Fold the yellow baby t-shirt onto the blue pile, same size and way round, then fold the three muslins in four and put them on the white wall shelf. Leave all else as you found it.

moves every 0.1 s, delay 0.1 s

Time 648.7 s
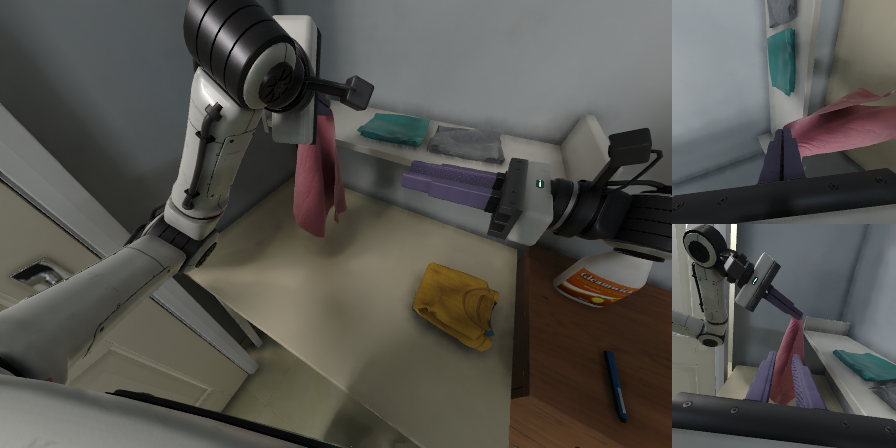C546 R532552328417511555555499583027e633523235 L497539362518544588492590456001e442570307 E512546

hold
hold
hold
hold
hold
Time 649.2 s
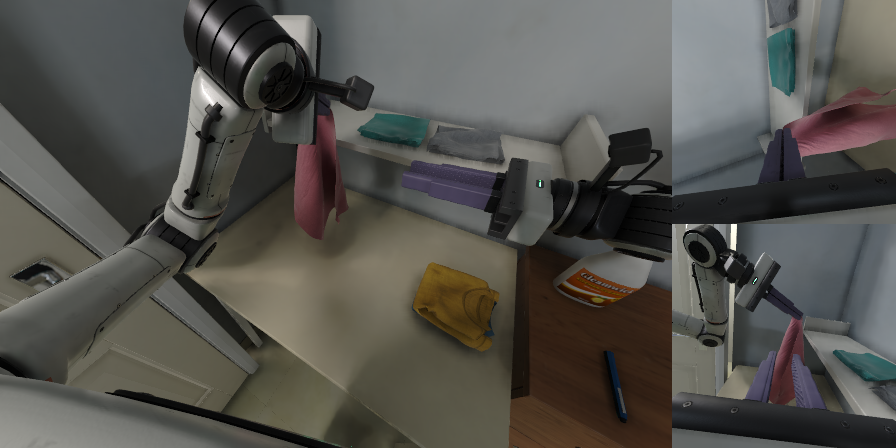C546 R532552328417511555555499584027e633523235 L497539362518544588492590456001e442570307 E512546

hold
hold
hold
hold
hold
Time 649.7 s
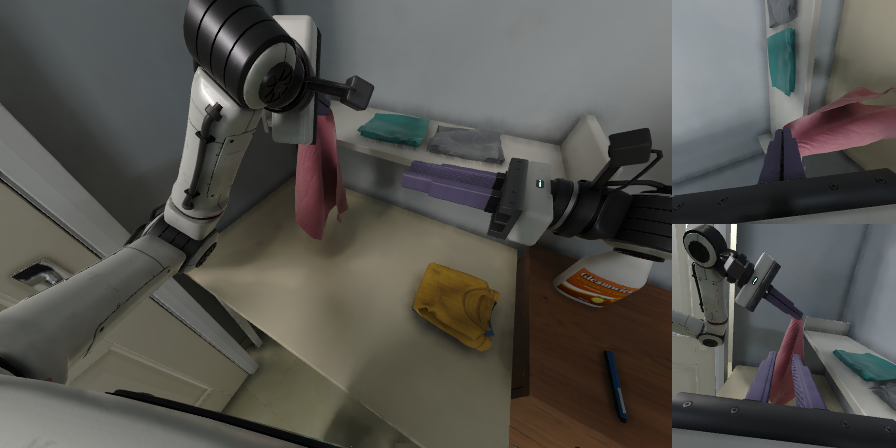C546 R532552328417511555555499584027e633523235 L497539362518544588492590456001e442570307 E512546

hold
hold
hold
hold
B493500500
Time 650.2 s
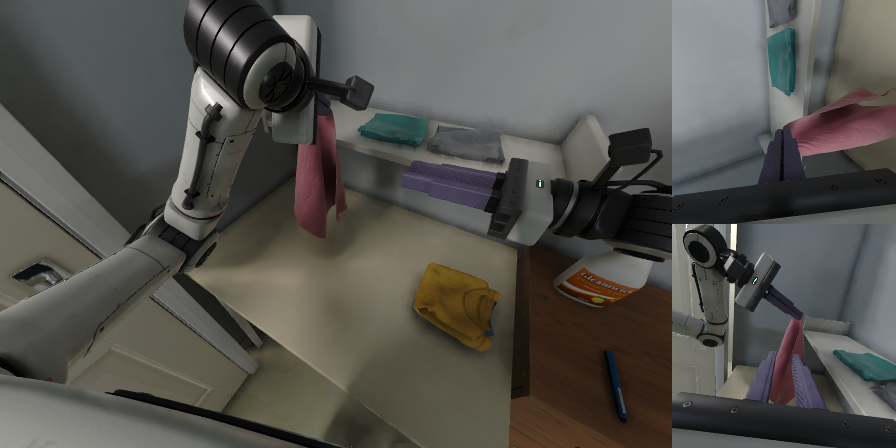C546 R532552328417511555555499583027e633523235 L497539362518544588492590456001e442570307 E512546

B479500500
B466500500
B463500500
B471500500
hold
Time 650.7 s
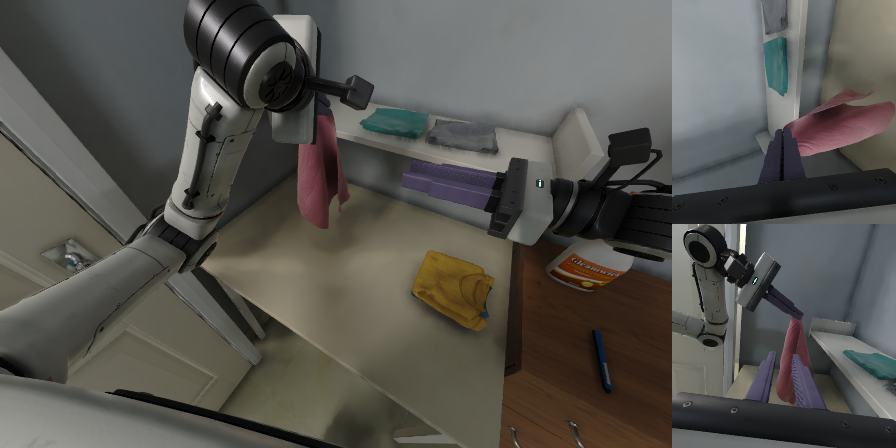C546 R532551328417510555555499584027e634523236 L498538362518544588492590457001e442570308 E512546

hold
L501502504
hold
hold
hold
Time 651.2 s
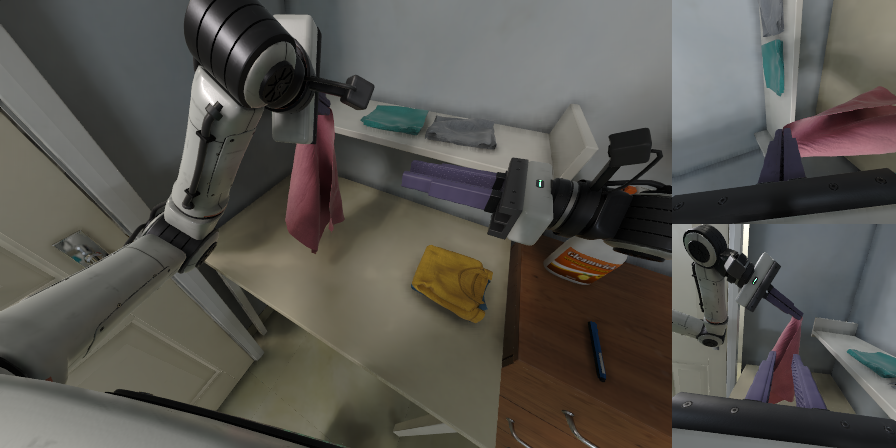C546 R532552328417511555555499583027e633523235 L498539362518544588492590456001e442569307 E512546

hold
hold
hold
hold
hold
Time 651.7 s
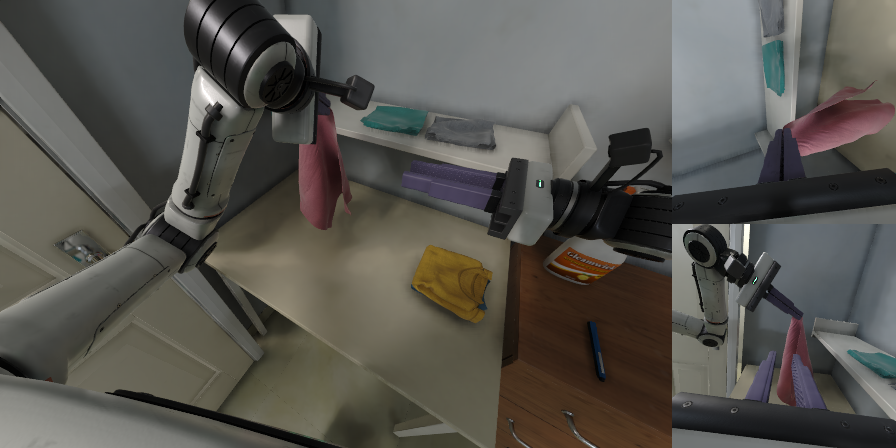C546 R532552328417511555555499584027e633523235 L498539362518544588492590456001e442569307 E512546

hold
hold
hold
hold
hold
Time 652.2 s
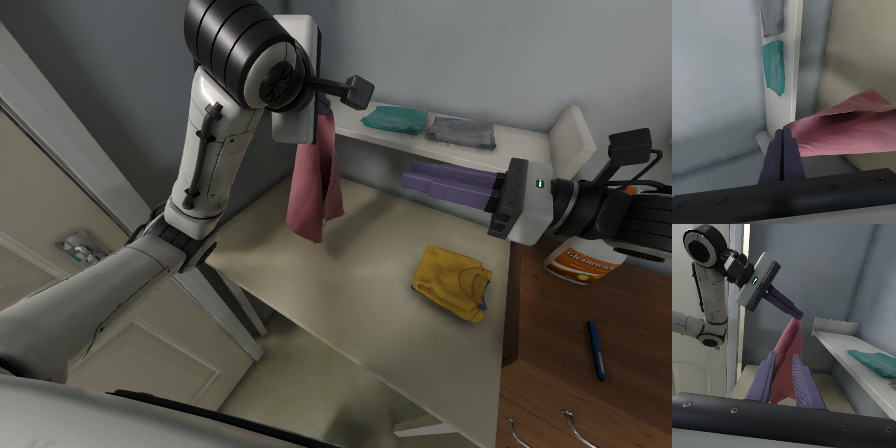C546 R532552328417511555555499584027e633523235 L498539362518544588492590456001e442569307 E512546

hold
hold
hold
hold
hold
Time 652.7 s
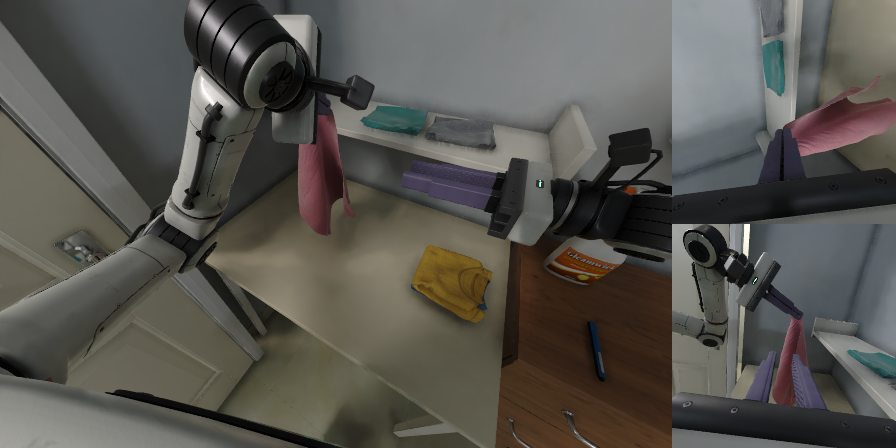C546 R532552328417511555555499583027e633523235 L498539362518544588492590456001e442569307 E512546

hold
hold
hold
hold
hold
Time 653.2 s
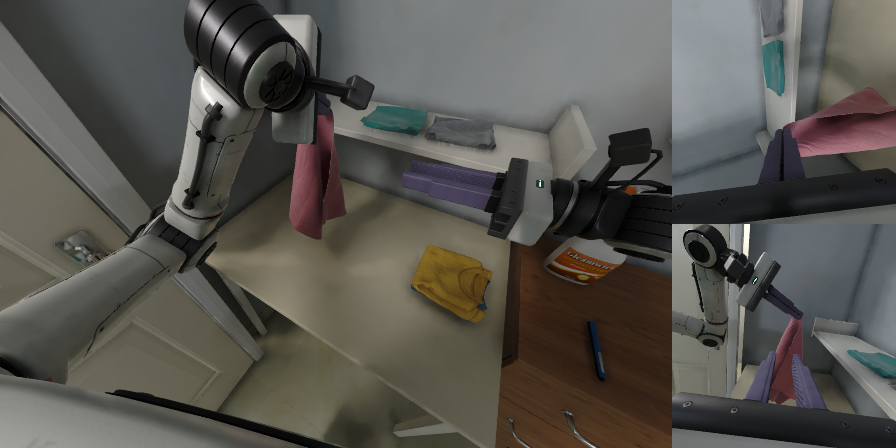C546 R532552328417511555555499584027e633523235 L498539362518544588492590456001e442569307 E512546

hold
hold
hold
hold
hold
